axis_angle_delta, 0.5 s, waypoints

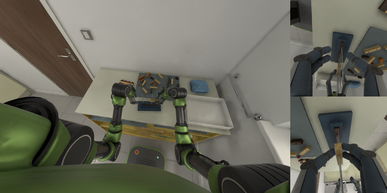R 523 3 109, -13 47 -87, -98 -21 3, 11, tips 0 -14 145, 12 14 147, -12 14 147. L 471 172 157, 7 -27 -96, 97 24 0, 35, tips 0 27 146, 12 -25 146, -12 -25 146. Base. Camera 102 15 801, 53 11 -84, 21 -98 0

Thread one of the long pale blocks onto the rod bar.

right position: -0.1 0.0 -5.4; rotation: -0.99 -0.16 -0.01 3.4; gripper: 0.0; thumb: 0.0 0.4 -0.1; index: 0.0 -0.4 -0.1; middle: 0.0 -0.4 -0.1
left position: 0.0 0.0 0.0; gripper: 3.5; thumb: 0.0 -0.1 0.1; index: 0.0 0.0 0.0; middle: 0.0 0.0 0.0
base: 0.0 0.0 0.0
